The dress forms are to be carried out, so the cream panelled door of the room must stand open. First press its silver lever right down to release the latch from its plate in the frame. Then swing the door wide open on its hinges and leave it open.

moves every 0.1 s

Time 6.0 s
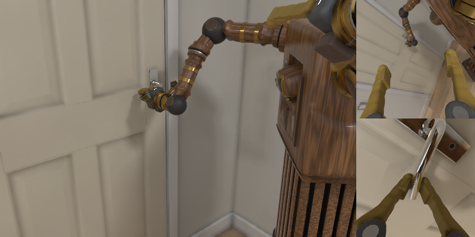C522 R467601574438507578530594516012e541537562 L549519380491532594584553490100e605559326

R513527507515500480500
R514527509514500481500
R516525510513500482500
R516524511511501483500
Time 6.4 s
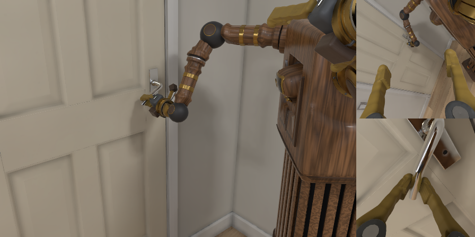C522 R469607576439505579549581532011e539540558 L549519379491532594584553490100e605559326

R516521511509501486500
R516518510507501488500
R514514509
hold
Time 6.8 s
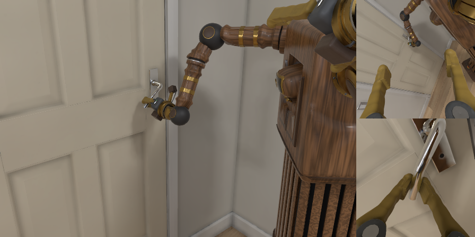C522 R471610577440504580557572540011e538541556 L549519379491532594584553490100e605559326

hold
hold
R514512504498502498500
R516511499497503499500
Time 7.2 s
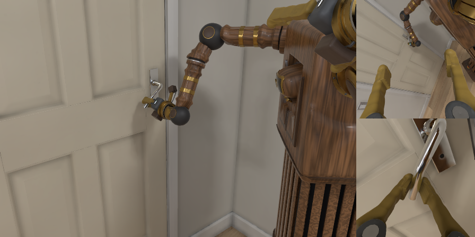C522 R471610577440504580557572540011e538541556 L549519379491532594584553490100e605559326

R519509491494505503500
R520505482491506507500
R520500473488506512500
R520495465486507516500
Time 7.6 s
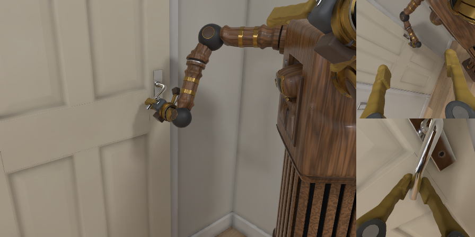C522 R475609570444505583554578532012e537541554 L549519380491532594584553490100e605559326

R520490459485507518500
R520488455485508519500
R521487453486508519500e491507474
R521486453486509520500e489502466
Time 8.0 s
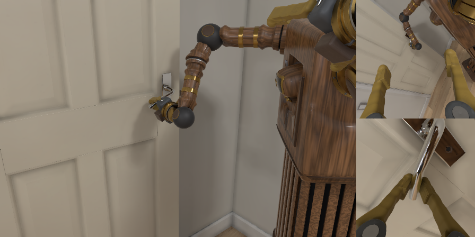C522 R480603555450507587539591515011e535541550 L549519380491532594584553489100e605559326

R520487455488508519500e488497459
R519487457489508517500e489493455 Le495489497
R517489461491507515500e491494456
R515491465493507513500e493497458
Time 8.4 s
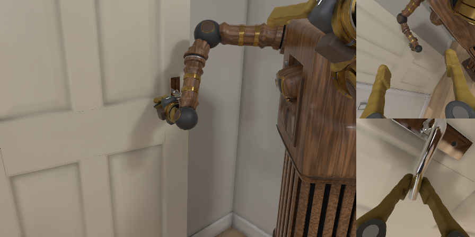C522 R484599543456508590524597503010e532536538 L549519380491532594584553489100e605559326

R513493471495505511500e495498462
R511495476496504509500e497497467
R508496483496503507500e498498473
R506498488497502506540e499500479
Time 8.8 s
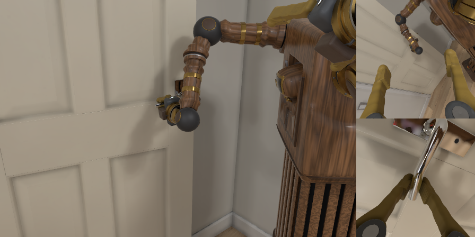C522 R488596534461508592513599497010e531533529 L549518380491532594584553490100e605559326

R504499493498501504540
R503500496499501502540
R503499498499501501527
hold
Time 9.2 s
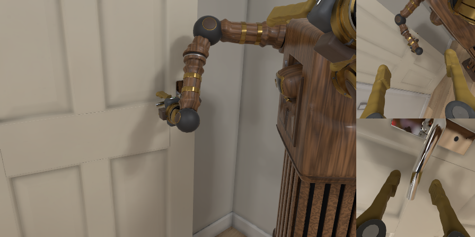C522 R488596533461508592511599496056e531532526 L549518380491532594584553489100e605559326

hold
hold
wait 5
R506498492499498500500e500501490
R511496483498496499500e500495480
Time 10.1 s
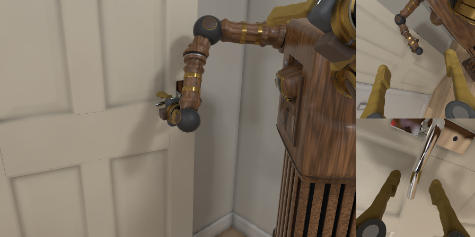C522 R488596533461509592511599495056e531532526 L549518380491532594584553489100e605559326

R518492471495493498500e503481472
R525487465493492495500e506470469
R532480463489491491500e513453468
R537474466487490488500e517445480
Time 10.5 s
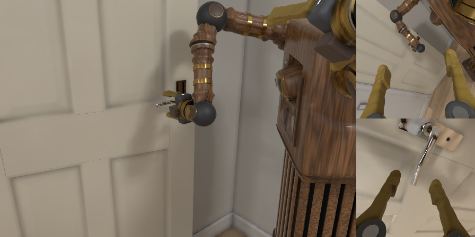C522 R496592521453519586518598488056e533521517 L549519380491532594584553489100e605559326

R539470473485490485500e521441495
R539468480485491484500e525441506
R537467487485491483500e526446521
R536466491486491482500e527452534
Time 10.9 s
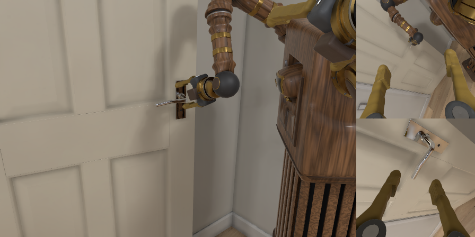C522 R508582515449541575536590476056e542500516 L549518380491532594584553489100e605559326

R535466495486491482500
R534466499486491482500
R532466503486490482500
R531465506486489482500
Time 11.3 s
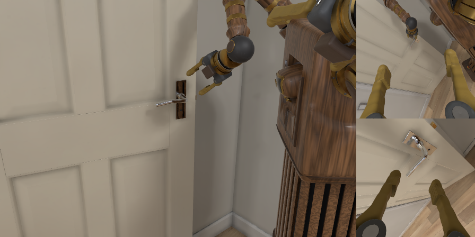C522 R518571515452562562557576468056e553486531 L549519380491532594584553489100e605559326

R530465509487489482500
R529465512487488483500
R528465516487488483500e537508577
R526465520487487484487e538519579
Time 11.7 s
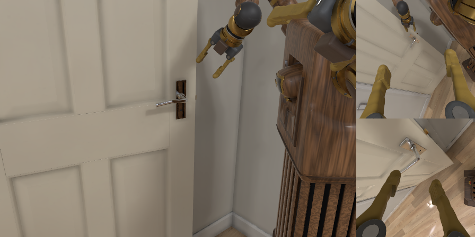C522 R527560519458579545574559467056e567480555 L549518380491532594584553489100e605559326

R525465526488486484500e539528577
R523465532489485485474e541535571
R520465539490484485500
R516466545491483486477
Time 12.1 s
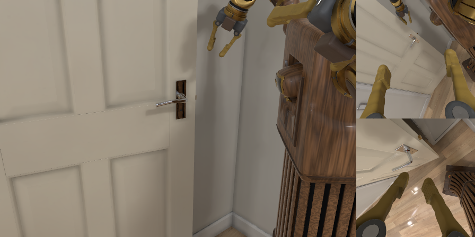C522 R533549529466590528588541475024e584489580 L549519380491532594584553489100e605559326

R511468553492481488500
R506471560493480490483
R499475565495480494500
R493480567496480497500
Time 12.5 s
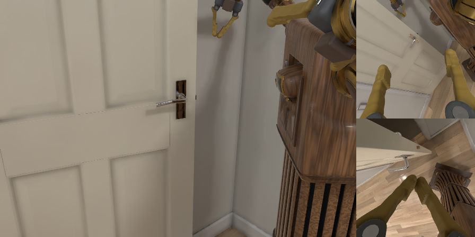C522 R534540548471595513595530493000e599507596 L549518380491532594584553489100e605559326

R484486566498480502500
R478493562498480506500
R472499554497481511500
R468504545495483514500
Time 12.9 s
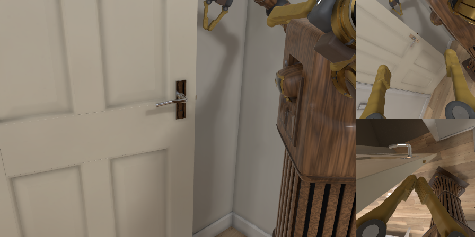C522 R528537565464593502593535511000e606521602 L549518380491532594584553489100e605559326

R466507534493484515500
R466510526491485515500
R467512517489485515500
R468513511487486514500
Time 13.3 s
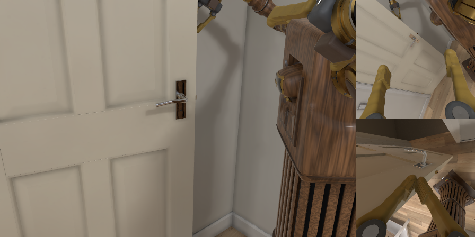C522 R515541575450585483581553524000e610531604 L549518380491532594584553490100e605559326

R469514505485486512500
R471514499484486510500
R473514491483486508500
R476513485483486507500
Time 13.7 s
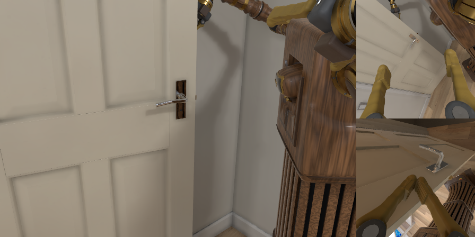C522 R505545574446574460571566526000e609533604 L549518380491532594584553490100e605559326

R482510477486487504500
R489507473490488502500
R496504478
hold
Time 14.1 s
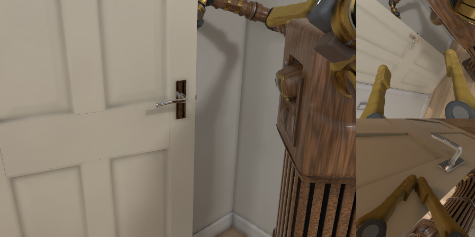C522 R501548567450567446566571527000e606531603 L549519380491532594584553490100e605559326

R503500495
hold
hold
hold
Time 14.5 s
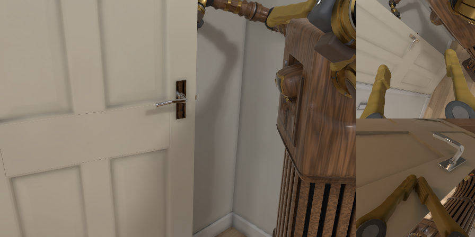C522 R501548566450567445566571527000e605531603 L549518380491532594584553489100e605559326

hold
R506499492500499500500
R509499483499498500500
R511498472499495501500
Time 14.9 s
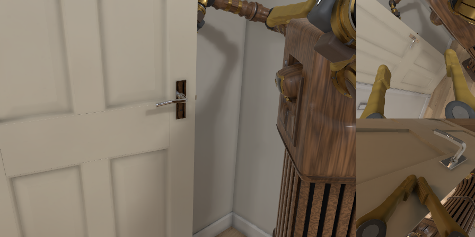C522 R502548563450567445565571527000e606531604 L549518380491532594584553489100e605559326

R512498465498491503500
R513498454497487505500
R513498447496485506500
R513498441495483506500
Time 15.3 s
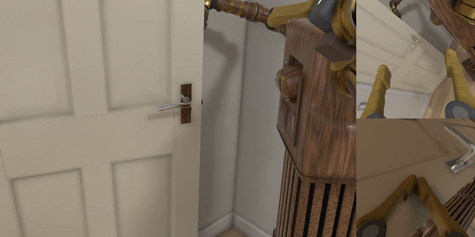C522 R505548551454563437559574532000e605531604 L549518380491532594584553489100e605559326

R512499436494482506500
R511499432494482506500
R509498430494482506500
R507498431494483506500
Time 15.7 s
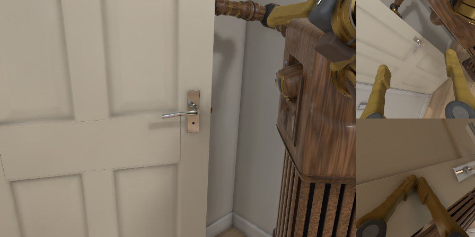C522 R508548531464556426546580538000e600528602 L549518380491532594584553489100e605559326

R506499432493484506500
R503499433493486506500
R501498433493487506500
R498498434494488506500e440497477
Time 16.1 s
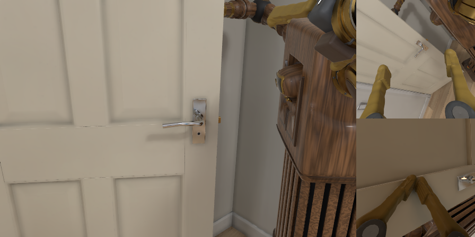C522 R508547506475548416533586539000e588522599 L549518380491532594584553490100e605559326

R496498434494488506500e438506475
R494499436494489505500e436516472
R493499437493490505500e437517468
R491498437494492505500e439521465
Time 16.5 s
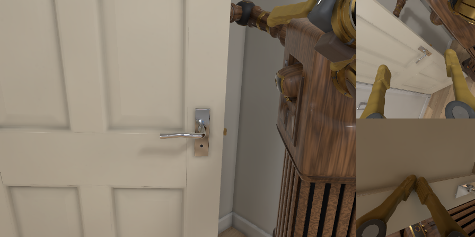C522 R506547485484541410523590537000e572524592 L549518380491532594584553490100e606559326

R491498437494493505500
R493498437494494505500
R495498438494495504500
R496498438495496505500
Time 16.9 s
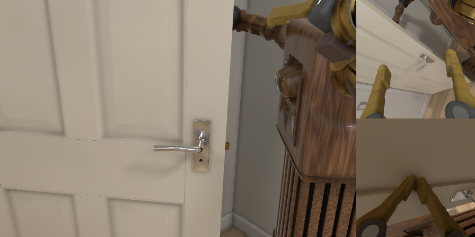C522 R503547465489534407516593532000e556527581 L549519380491532594584553490100e606559326

R496498438495497505500
R494498438496498505500
R493498438496499504500e463511448
R491498439496500504500e466512446
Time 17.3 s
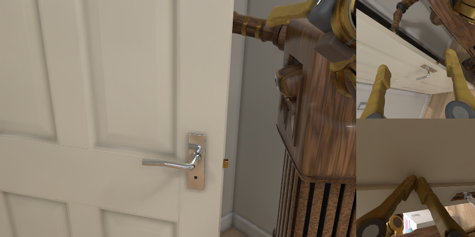C522 R501547445490529405511595528000e545528567 L549518380491532594584553490100e606559326

R489498439496501505500e469511443
R487498440496502505500e473512443
R485498440497502505500
R483498441497503505500
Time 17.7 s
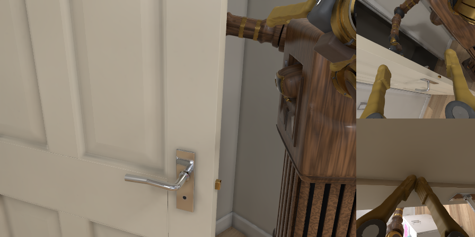C522 R496547425488524404507597524000e536527550 L549519380491532594584553490100e605559326

R482498442498504505500
R480498443498506505500
R479498444498507505500
R477498444498508505500
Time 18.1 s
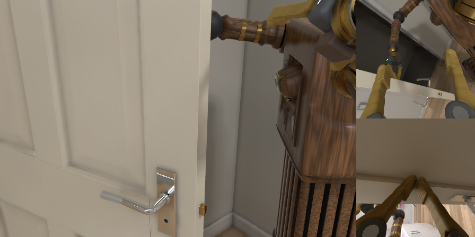C522 R489547407482521404503598521000e532528531 L549518380491532594584553489100e605559326

R475497445498509505500e498517432
R473497446499510505500
R473496449499511505500
R475496456500510505500
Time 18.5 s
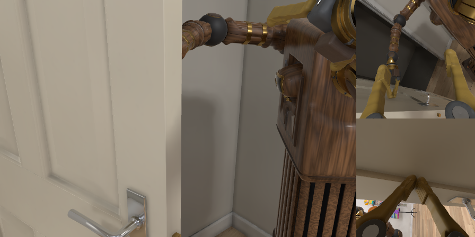C522 R480546391473518405500598519000e533529510 L549518380491532594584553489100e606559326

R479497465500509504500
R487497480
R495498492
hold
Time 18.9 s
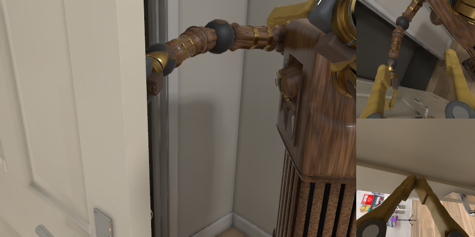C522 R474547381466517408499598519000e536532496 L549519380491532594584553489100e606559326

R504496502500502501500
hold
hold
hold
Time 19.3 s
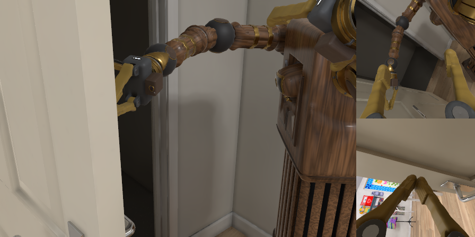C522 R473547381465517408499598519000e536532496 L549519380491532594584553489100e606559326

hold
hold
hold
R506496502
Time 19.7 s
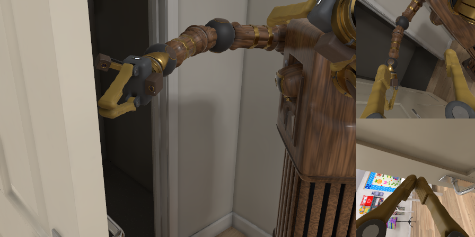C522 R473547381465517408499598519000e536532496 L549519380491532594584553489100e606559326

hold
hold
hold
hold
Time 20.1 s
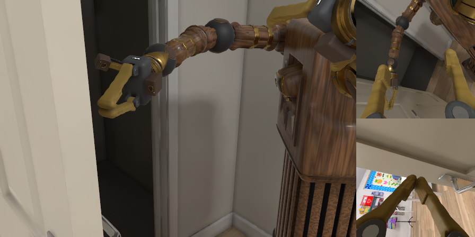C522 R473547382465517408499598519000e536532496 L549518380491532594584553489100e606559326

R512495510502500500500
R518496521504500499540
R525496536507500498540
R530498545511500496540
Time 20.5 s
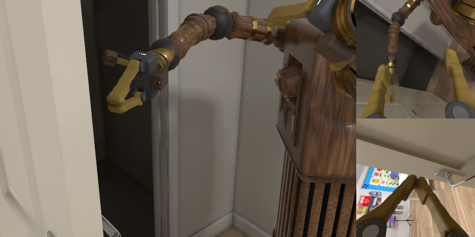C522 R476547387465521409500598522000e535524502 L549519380491532594584553489100e606559326

R533500551514500495540
R533501553516500494540
R533502554518499493540
R532501553518499492540
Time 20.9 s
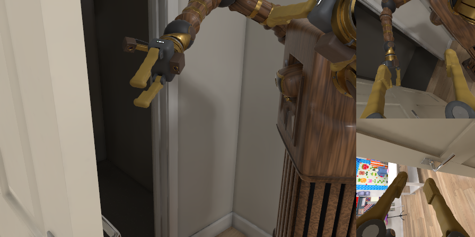C522 R485547407466540415507592540043e541502515 L549518380491532594584553489100e606559326

R528501544516499493540
R523501533513500495540
R515500519508500497533
hold
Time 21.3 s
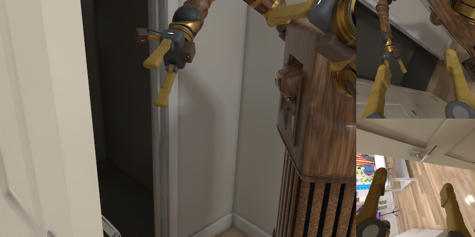C522 R491548417469552420512585551100e546492523 L549518380491532594584553489100e606559326

hold
R504499500
hold
R504499499
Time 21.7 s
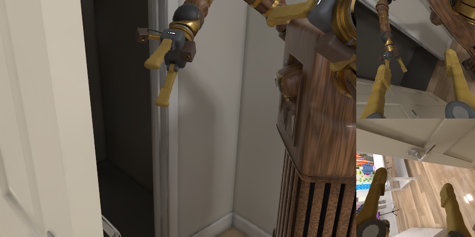C522 R491548418469553421513585552100e547492523 L549519380491532594584553489100e606559326

hold
hold
R503499498
hold
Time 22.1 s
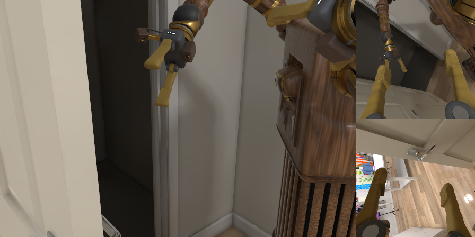C522 R491548418469553421513585552100e547492523 L549518380491532594584553489100e606559326

R504499498
hold
hold
hold
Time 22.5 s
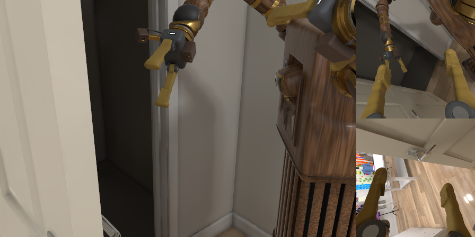C522 R491548418469553421513585552100e547492523 L549518380491532594584553489100e606559326

hold
hold
hold
hold
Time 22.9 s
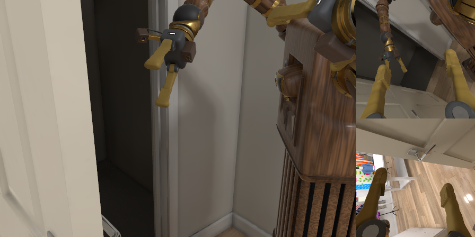C522 R492548418469553421513585552100e547492523 L549518380491532594584553489100e606559326

hold
R503498499
hold
hold
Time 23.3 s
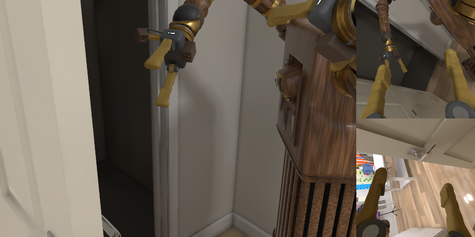C522 R491548418469553421513585552100e547492523 L549518380491532594584553489100e606559326

hold
hold
hold
hold
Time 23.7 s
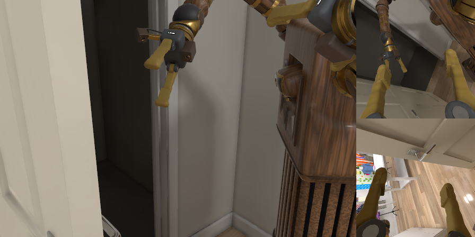C522 R491548418469553421513585552100e547492523 L549518380491532594584553489100e606559326

done
